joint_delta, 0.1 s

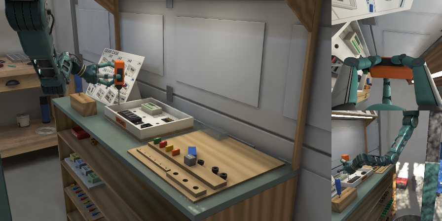R joints -62 34 72 -48 -86 100, 515 338 1046, 86 -50 -6, -17 -40 90, 42, tips 0 -23 148, 18 10 148, -37 22 153. Torso joints 715. Base. Camera -148 -1057 1389, 52 79 -32, 83 -56 -1

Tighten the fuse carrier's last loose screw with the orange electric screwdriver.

R500498506502499495485t500504499i493496496m528484490 B500500500
